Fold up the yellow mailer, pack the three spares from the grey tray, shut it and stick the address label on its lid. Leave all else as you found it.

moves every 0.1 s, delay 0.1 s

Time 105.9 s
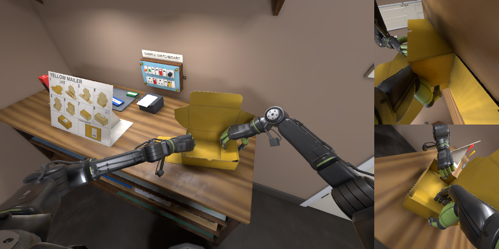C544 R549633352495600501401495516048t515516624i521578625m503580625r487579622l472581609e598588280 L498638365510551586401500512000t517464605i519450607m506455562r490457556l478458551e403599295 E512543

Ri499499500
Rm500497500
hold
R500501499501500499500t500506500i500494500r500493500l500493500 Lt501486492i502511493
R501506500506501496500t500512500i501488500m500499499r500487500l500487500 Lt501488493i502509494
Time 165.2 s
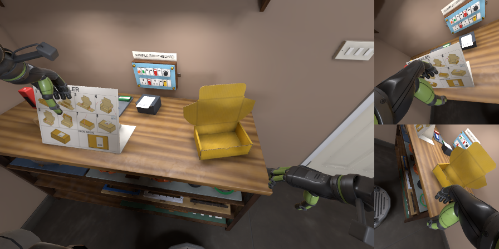C544 R572615293500600500438500578063t515508625i521586625m504586625r487586621l473588609e635556218 L400568345500600501529501404067t515494625i521413625m504412625r487412622l473410609e370552263 E512543

B478559458
B478561457
B477562455
B476563454
B476565453
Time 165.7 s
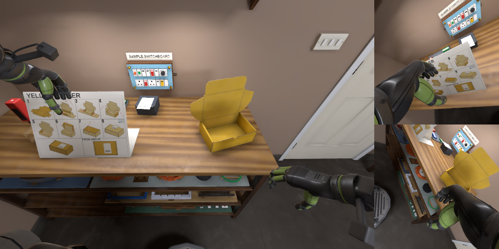C544 R572614294500600500438500578063t515508625i521586625m504586625r487586621l473588609e632556215 L400568345500600501529501404067t515494625i521413625m504412625r487412622l473410609e368552264 E512543

B476567452
B475567452
B475567451
B475568451
B475567452
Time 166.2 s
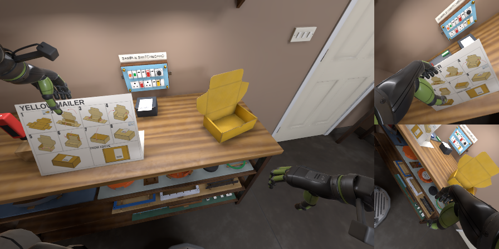C543 R572614294500600500438500578063t515508625i521586625m504586625r487586621l473588609e632556215 L400568345500600501529501404067t515494625i521413625m504412625r487412622l473410609e368552264 E512543

B475566453
B476566452
B476565453
B477564454
B477563455
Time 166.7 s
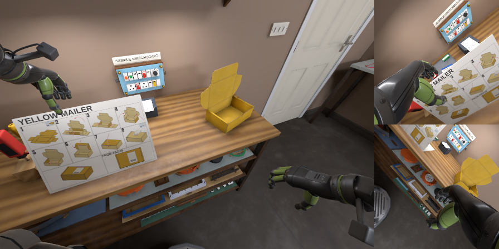C544 R572614294500600500438500578063t515508625i521586625m504586625r487586621l473588609e636556218 L400568345500600501529501404067t515494625i521413625m504412625r487412622l473410609e371552263 E512543

B477560457
B478558458
B480555460
B480553462
B481549464
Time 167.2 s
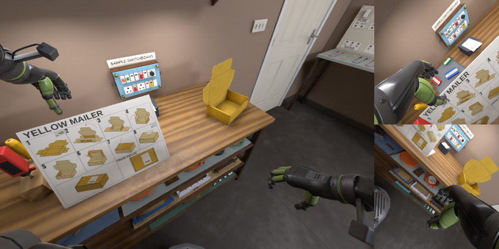C543 R572614294500600500438500578063t515508625i521586625m504586625r487586621l473588609e632556215 L400568345500600501529501404067t515494625i521413625m504412625r487412622l473410609e369552264 E512543

B482547466
B483543469
R501500500 B484540472
B486536474
B488532476
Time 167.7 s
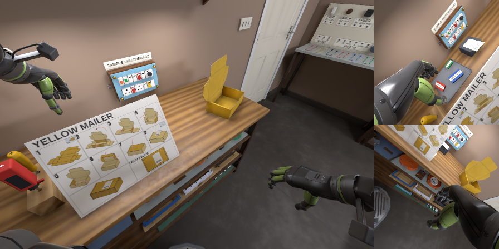C544 R572614294500600500438500578063t515508625i521586625m504586625r487586621l473588609e635556217 L400568345500600501529501404067t515494625i521413625m504412625r487412622l473410609e371552263 E512543

B489528479
B490524483
B492520486
B494516489
B495511491
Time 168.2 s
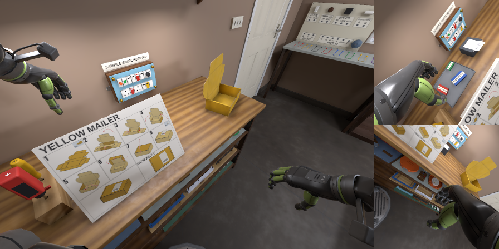C544 R572614293500600500438500578063t515508625i521586625m504586625r487586621l473588609e633556216 L400568345500600501529501404067t515494625i521413625m504412625r487412622l473410609e370552264 E512543

B497507495
hold
hold
hold
E508499
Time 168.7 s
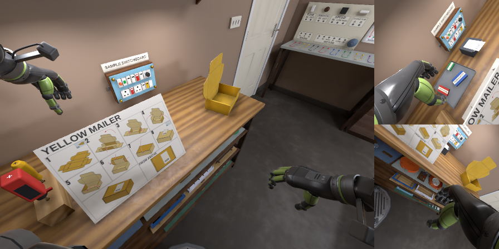C544 R572615293500600500438500578063t515508625i521586625m504586625r487586621l473588609e632556215 L400568345500600501528501404067t515494625i521413625m504412625r487412622l473410609e368552264 E512543

E531495
E558490
E574487
E568488
hold
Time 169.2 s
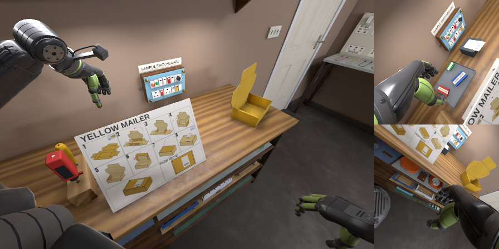C542 R583615278500600500454500589063t515508625i521586625m504586625r487586621l473588609e627557189 L424568362500600501509501400067t515494625i521413625m504412625r487412622l473410609e378553288 E523542

hold
hold
hold
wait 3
Lt500501500i500499500
Lt500508500i500491498m500496499r500499500
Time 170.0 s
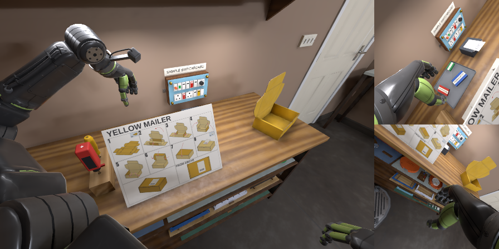C540 R589616264500600500468500595063t515508625i521586625m504586625r487586621l473588609e619558170 L445569371501600501494501400067t515494625i521413625m504412625r487412622l473410609e388553305 E531540

Lt497522497i500476493m500485497r500489498l499496498
Lt500534488i500466486m500473492r500477494l498487494
Lt502532484i500468484m500465486r500466487l497473483
Lt501521485m500476488r500469485l498473481
Lt498509491m500487493l499482485
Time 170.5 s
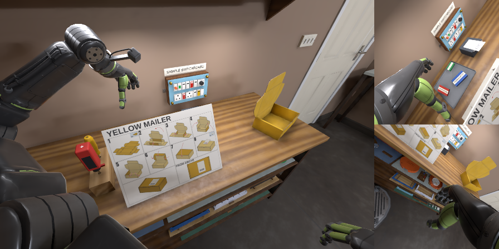C540 R589616264500600500468500595063t515508625i521586625m504586625r487586621l473588609e619558170 L445569371501600501494501400096t515530612i521375611m504380615r487383613l471390598e388553305 E531540

Lm500494495r500491494
Lt500501498m500496497l499495494
L501501505500504500500t502496505i500509507m500504504r500509507l502505505
L503508524501516502500t502489509i500510508m500509508l501503503
L505518538503527503500t501493506i500503502m500502501r500506505l501503503
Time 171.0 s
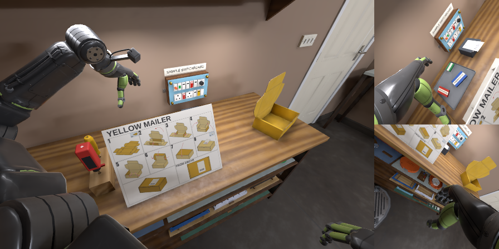C540 R589616264500600500468500595063t515508625i521586625m504586625r487586621l473588609e619558170 L445570374500600501489501401096t515534609i521375611m504373611r487374609l471380589e388553306 E531540

L507530537503531503500t500499501i500505504m500505504r500504504l500503503
L508540528503531504500t500501500m500505504r500503503l500502502
L508547519504532504500t500499500m500504504
L508549512504532503500t500497501m500503502
L507550508504531502500t500496502
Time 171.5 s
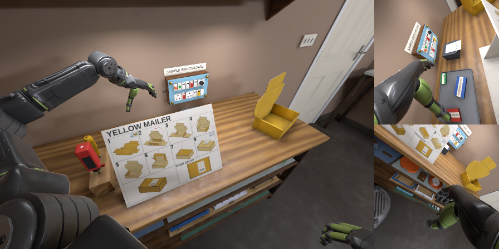C540 R589616264500600500468500595063t515508625i521586625m504586625r487586621l473588609e619557170 L449590389495600507436502424096t515527614i521382617m504380618r487381614l472385594e390553309 E531540

L507551507504532503500t500501500
L508551506504532503500t500499501
L508547506503530503500e519501520
L506539504503524502500e519501519
L505526503502517501500
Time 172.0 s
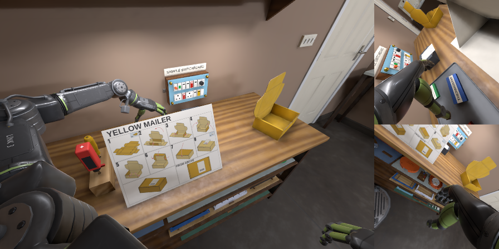C540 R589616264500600500468500595063t515508625i521586625m504586625r487586621l473588609e619558170 L453617394496599515404501471096t515525616i521382617m504382618r487381615l472385594e397554316 E531540

L502512500501509501500
hold
hold
L500499499
L500503499
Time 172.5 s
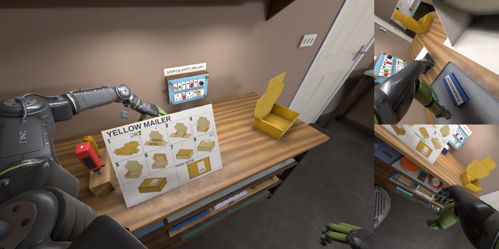C540 R589616264500600500468500595063t515508625i521586625m504586625r487586621l473588609e619557170 L453622394497599517402500482096t515525616i521382617m504382618r487381615l472385594e400555320 E531540

L499513499
L498522498
L498525498
L498526498
L499527498
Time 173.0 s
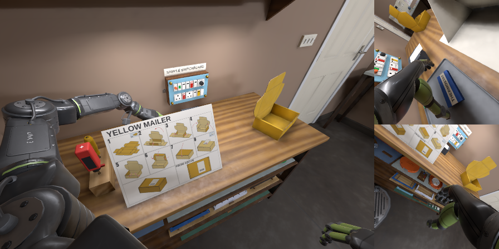C540 R589616264500600500468500595063t515508625i521586625m504586625r487586621l473588609e619558170 L453633394497599517402500482096t515525616i521382617m504382618r487381615l472385594e402557321 E531540

L500527499
L501521499
L500513499
L500505499
hold
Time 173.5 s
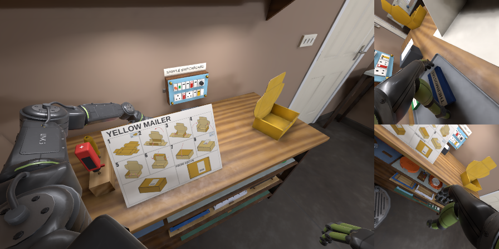C540 R589616264500600500468500595063t515508625i521586625m504586625r487586621l473588609e619558170 L452644394497599516402500482096t515525616i521382617m504382618r487381615l472385594e405562323 E531540

hold
Lt500499501i500503502m500503502r500504502l500502502
Lt500490506i500512507m500512507r500513507l500511508
Lt500488507i500512507m500512507r500513507l500511508
Li500513506m500512505r500512504l500510507
Lt500496502i500509502m500512501r500511501l501509505
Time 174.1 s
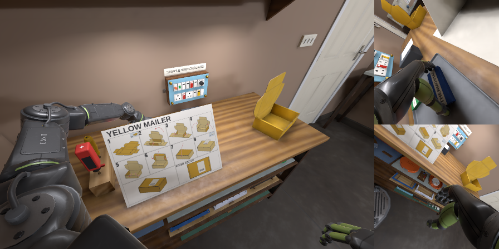C540 R589616264500600500468500595063t515508625i521586625m504586625r487586621l473588609e619558170 L452645394497599517402500482096t515518621i521391623m504391624r487391620l472393601e405562323 E531540

Lt500497501i500501501m500501500l500504503
Lt500485505i500502501r500501500l500501501
Lt500475507i500504502m500499501r500498500
Lt499471507i499510503m500504501r500500501
Lt500475506i499512504m500506501r501505501
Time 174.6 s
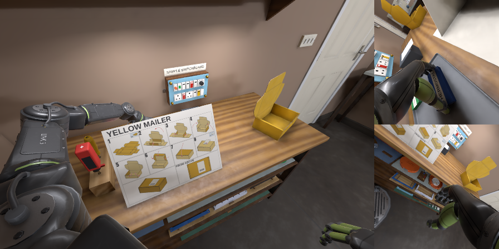C540 R589616264500600500468500595063t515508625i521586625m504586625r487586621l473588609e619558170 L452644394496599517402500481096t515516622i521392623m504394625r487396621l472400605e405562324 E531540

Lt500477505i500513504m500507501
L500500499
hold
L500495499
L500488499e497493498
L500475499e494487496
L499464498
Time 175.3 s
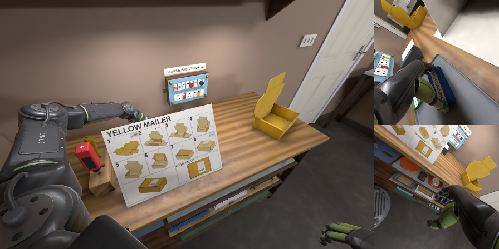C540 R589616264500600500468500595063t515508625i521586625m504586625r487586621l473588609e619558170 L452642394496599517402500482096t515515622i521392623m504395626r488396621l472399604e404560323 E531540

L499471498
L500488498
hold
hold
L501472498500498500500t499478505r500506502
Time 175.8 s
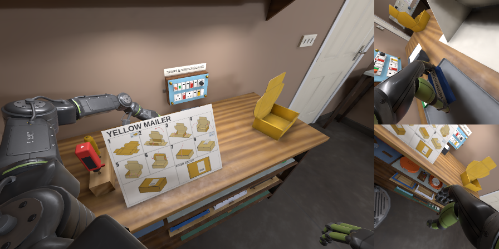C540 R589616264500600500468500595063t515508625i521586625m504586625r487586621l473588609e619558170 L452632394497599517402500482096t515515622i521392623m504395626r488396621l472399604e402557321 E531540

L503445496500496500500
L504435493501496500500
L506437491500496500500r500504501
L507438491500496500500
L508438491500496500500
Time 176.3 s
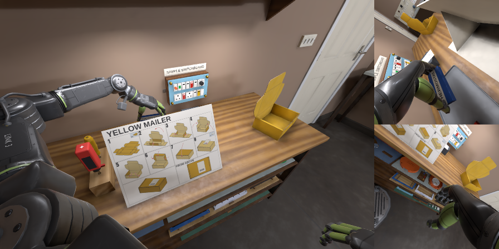C540 R589616264500600500468500595063t515508625i521586625m504586625r487586621l473588609e619557170 L454607392496598517403500476096t515515622i521393624m504395626r487396622l472399604e396553316 E531540

L509438490499496500500
L511439488499496500500e504485502
L517445481500496501500
L523455474500495501500
L533475466500495500500
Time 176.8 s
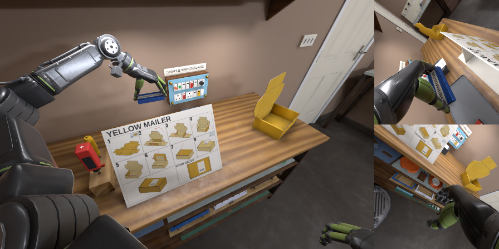C540 R589616264500600500468500595063t515508625i521586625m504586625r487586621l473588609e619558170 L459577387495598517405500469096t515515622i521393624m504395626r487396622l472399604e396546315 E531540

L540491459500496500500
L543499455500496500500
L544499455500496500500e507490505
L544499455500496500500e512485508
L542499456500496499500e516483510
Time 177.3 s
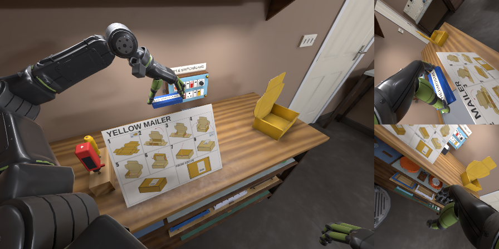C540 R589616264500600500468500595063t515508625i521586625m504586625r487586621l473588609e619558170 L479568367493598516408500462096t515515622i521393624m504395626r487396622l472399604e399543317 E531540

L535500463499496499500
L526499473499497499500
L513499485
L503499495500500500500
hold
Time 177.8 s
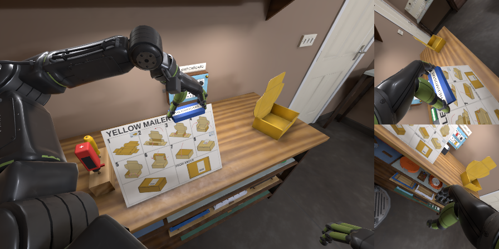C540 R589616264500600500468500595063t515508625i521586625m504586625r487586621l473588609e618558170 L498568347492599515410500456096t515515622i521393624m504395626r487396622l472399604e406536322 E531540

hold
Lt498478504r501504501
hold
L498499499
hold
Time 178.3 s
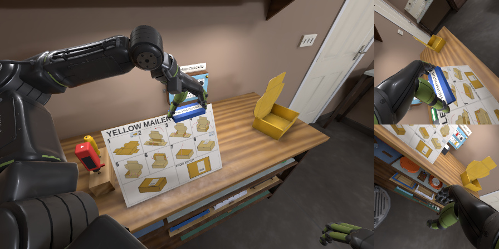C540 R589616264500600500468500595063t515508625i521586625m504586625r487586621l473588609e619558170 L499568347492598516410500456096t515515622i521393624m504395626r488396622l472399604e406535322 E531540

hold
hold
Lt500479505 B502499500
B508495500
B517488500
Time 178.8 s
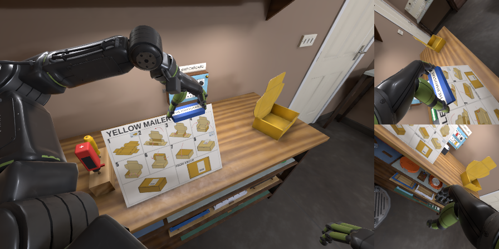C540 R589616264500600500468500595063t515508625i521586625m504586625r487586621l473588609e619558170 L498568347492598516410500456096t514515622i521393624m504395626r488396622l472399604e406536322 E531540

B526482500
B534476500
B541472500
B547468500
B551465501
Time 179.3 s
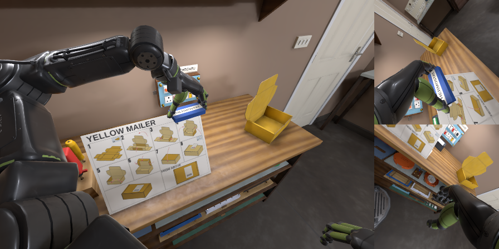C540 R590616264500600500468500595063t515508625i521586625m504586625r487586621l473588609e620558170 L499568348492598516410500456096t514515622i521393624m504395626r488396622l472399604e407535323 E531540

B553463501
B554463500
B553463500
Lt501479505r500504501 B552464500
B548467500
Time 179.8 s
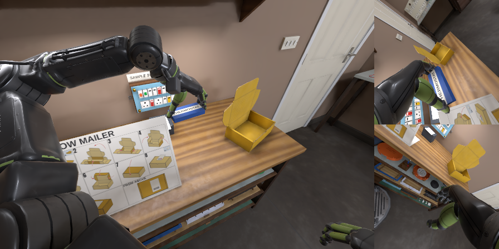C540 R589616264500600500468500595063t515508625i521586625m504586625r487586621l473588609e622558171 L498568347492598516410500456096t514515622i521393624m504395626r488396622l472399604e409536323 E531540

B544470500
B537475501
B530480501
B521485500
B512491500
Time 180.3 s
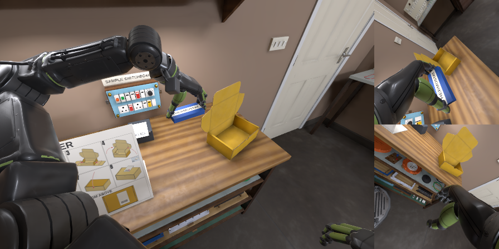C540 R588616264500600500468500595063t515508625i521586625m504586625r487586621l473588609e617557169 L497568347492598515410499456096t515515622i521393624m504395626r488396622l472399604e404536321 E531540

hold
hold
hold
hold
hold
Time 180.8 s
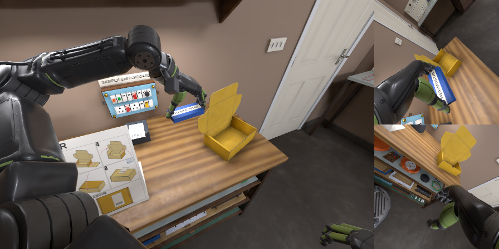C540 R589615264500600500468500595063t515508625i521586625m504586625r487586621l473588609e619557170 L498568347492598516410500456096t515515622i521393624m504395626r488396622l472399604e405536322 E531540

hold
hold
hold
hold
L521498514500498500500
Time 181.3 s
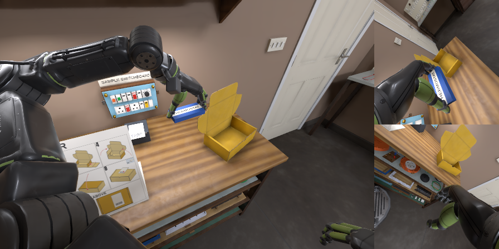C540 R589616264500600500468500595063t515508625i521586625m504586625r487586621l473588609e619558170 L498568347492598515410500456096t515515622i521393624m504395626r488396622l472399604e406536322 E531540

L544498531500496500500t499479504
L555500537500495500500
L555499536501495500500e555484519
L553498535501495499500e556487515
L551498534501495499500e557491511
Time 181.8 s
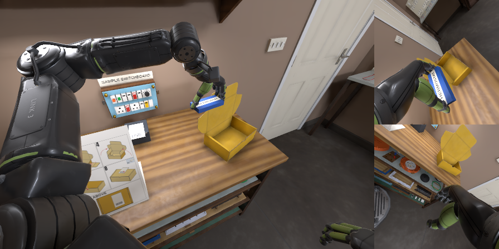C540 R589616264500600500468500595063t515508625i521586625m504586625r487586621l473588609e619558170 L516568360491599514413499451096t515515622i521393624m504395626r488396622l472399604e428528331 E531540

L551499534501496499500e562497509
L550503534501496499500e561502505
L540523528501495499500
L529543521501495499500
L520556516501495499500
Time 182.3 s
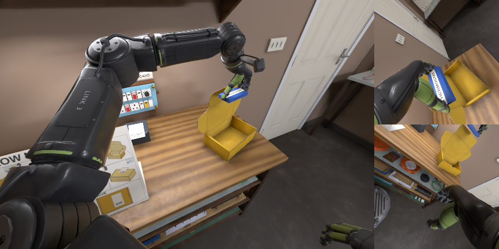C540 R589616264500600500468500595063t515508625i521586625m504586625r487586621l473588609e618557170 L544570379490599514417499444096t515515622i521393624m504395626r488396622l472399604e458528336 E531540

L514560512501495499500e522527504
L511561510501495499500e521528503
L510559508501495499500e520529501
L506550505501496499500
L502537502501497499500
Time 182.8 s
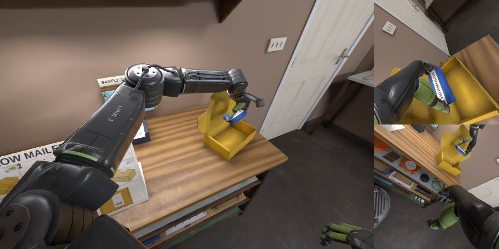C540 R589616264500600500468500595063t515508625i521586625m504586625r487586621l473588609e618557169 L555605387489599513423500436096t515515622i521393624m504395626r488396622l472399604e471543338 E531540

L499520500
hold
L498499500500500500500
Lt498480504i499513503r500505501
hold
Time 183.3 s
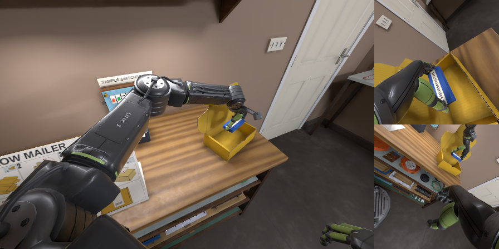C540 R589616264500600500468500595063t515508625i521586625m504586625r487586621l473588609e618557169 L555615388489598513425500434096t515515622i521393624m504395626r488396622l472399604e473548338 E531540

L498504499
L497526501500501500500
L496549502
L497553501e510529497
L498544500e511524496
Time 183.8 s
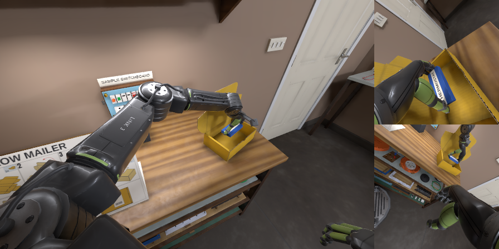C540 R589616264500600500468500595063t515508625i521586625m504586625r487586621l473588609e618557170 L555627388488598513425500434096t515515622i521394624m504395626r487396622l472399604e475555338 E531540

L500530500e508519495
L499521499e506515496
L499512499e504509497
L498508499
L498503500
